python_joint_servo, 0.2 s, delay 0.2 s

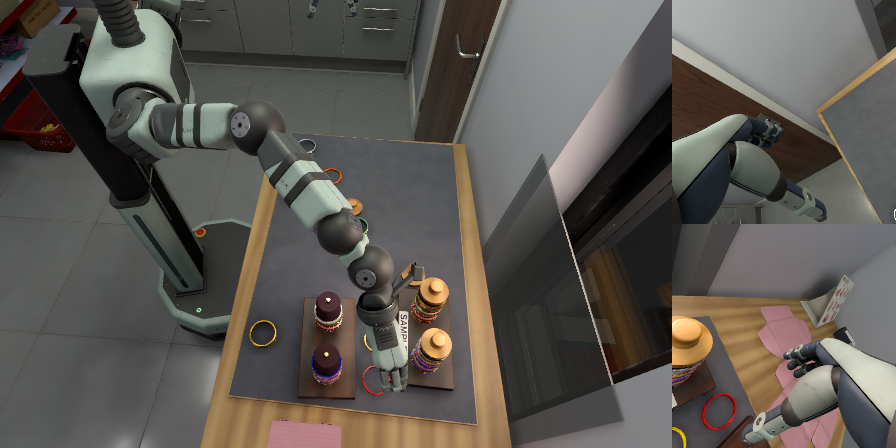R joints 117 24 -59 58 -20 -31 63, 482 -695 186, 4 0 -100, 9 -100 1, 81, tips 12 -10 103, 18 89 104, 4 83 106, -10 80 104. L joints 154 2 64 78 72 -31 -16, 498 8 432, 0 0 -100, -100 0 0, 81, tips 13 10 103, 18 -89 104, 3 -89 105, -11 -90 102. Torso joints 762. Base. Camera 351 -865 893, 10 55 -83, 99 -17 1
right.servo_j([2.042, 0.422, -1.025, 1.008, -0.348, -0.547, 1.098])
right.gripper.move(0.081)
right.move_thumb(0.012, -0.010, 0.103)
right.move_index(0.018, 0.089, 0.104)
right.move_middle(0.004, 0.083, 0.106)
right.move_ring(-0.010, 0.080, 0.104)
left.servo_j([2.680, 0.043, 1.124, 1.360, 1.253, -0.539, -0.272])
left.gripper.move(0.081)
left.move_thumb(0.013, 0.010, 0.103)
left.move_index(0.018, -0.089, 0.104)
left.move_middle(0.003, -0.089, 0.105)
left.move_ring(-0.011, -0.090, 0.102)
torso.move(0.762)
base.move(0.000, 0.000, 0.000)

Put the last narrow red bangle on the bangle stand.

right.servo_j([2.022, 0.423, -1.013, 1.018, -0.339, -0.524, 1.102])
right.gripper.move(0.080)
right.move_thumb(0.012, -0.005, 0.105)
right.move_index(0.018, 0.086, 0.105)
right.move_middle(0.003, 0.086, 0.105)
right.move_ring(-0.010, 0.086, 0.102)
left.servo_j([2.680, 0.042, 1.123, 1.358, 1.253, -0.539, -0.273])
